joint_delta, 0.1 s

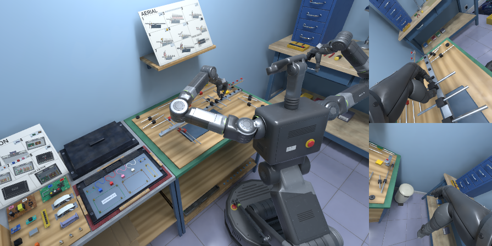R joints 158 80 -89 120 97 -104 45, 359 -358 1125, 10 -1 -99, 99 -10 10, 96, tips 15 -12 123, 21 106 124, 4 106 125, -13 107 122, -28 104 102. L joints 115 57 -84 109 112 -68 -14, 466 158 970, -1 0 -100, -38 92 0, 5, tips 15 -32 124, 16 -60 125, 7 -45 63, -10 -43 56, -22 -42 51. Torso joints 168. Base. Camera -572 654 1739, 73 -17 -66, -28 -96 -6

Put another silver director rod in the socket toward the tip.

Rt500500500i500500500r500500500l500500500 L498500499501498502500495t501489496i502512496m500500500r500500500l500500500
